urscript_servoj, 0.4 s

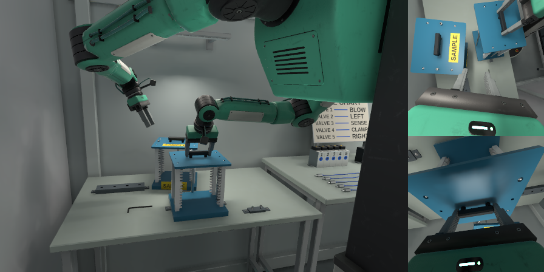R joints 47 -1 -83 87 19 -94 90, 519 133 230, 46 -7 -88, 15 99 0, 80. L joints 72 37 -81 57 107 -85 -102, 693 288 322, -22 -41 -88, -88 47 0, 40. Torso joints 894. Base. Camera -314 464 499, 90 -38 -22, -38 -92 3
servoj([0.8255, -0.0198, -1.4516, 1.5225, 0.3264, -1.6487, 1.5791]) # right
rq_move(70) # right
servoj([1.2575, 0.6523, -1.4185, 1.0024, 1.8640, -1.4897, -1.7799]) # left
rq_move(161) # left
set_torso([0.894])
set_base([0.000, 0.000, 0.0000])

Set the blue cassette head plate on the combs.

servoj([0.8219, -0.0199, -1.4536, 1.5180, 0.3220, -1.6439, 1.5795]) # right
rq_move(94) # right
servoj([1.2573, 0.6517, -1.4185, 1.0011, 1.8641, -1.4899, -1.7807]) # left
